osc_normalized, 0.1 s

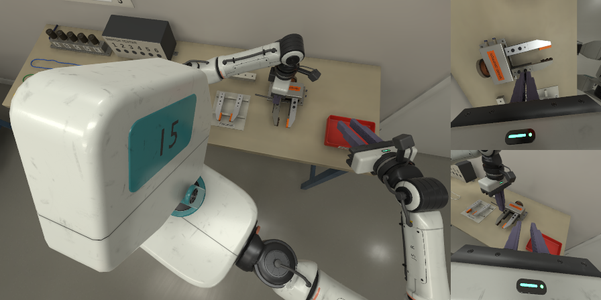R 471 -257 243, 61 55 -58, 67 -74 0, 26. L 528 -23 96, 0 0 -100, -97 -26 0, 4. Base. Camera 95 -133 846, 21 21 -95, 54 -84 -7

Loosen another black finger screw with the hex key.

[0.000, 0.000, 0.000, 0.000, 0.000, 0.000, 0.60, 0.000, 0.000, 0.000, 0.000, 0.000, 0.000, 1.00, 0.000, 0.000, 0.000]
